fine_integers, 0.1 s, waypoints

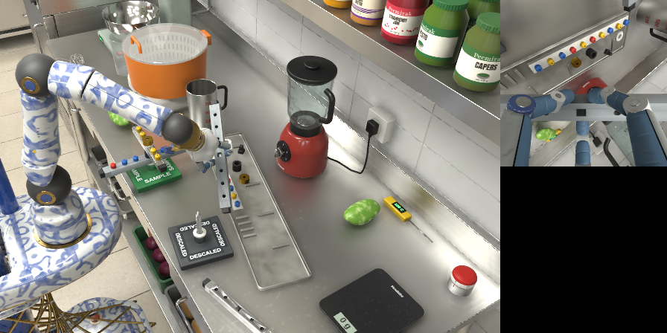R 493 -123 208, 55 34 -76, 65 39 65, 30, tips 0 -22 144, 16 5 144, -27 14 147. Base. Camera 27 -1113 1107, 38 65 -65, 87 -49 2
49284,-12256,20800,13092,23304,8613,3029,0,-2216,14448,1608,532,14423,-2697,1390,14655,0,0,0

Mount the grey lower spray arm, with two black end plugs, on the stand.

42943,-18127,19450,11811,26522,3966,1548,0,-1930,14334,887,501,14131,-1418,812,14186,-7,34,1
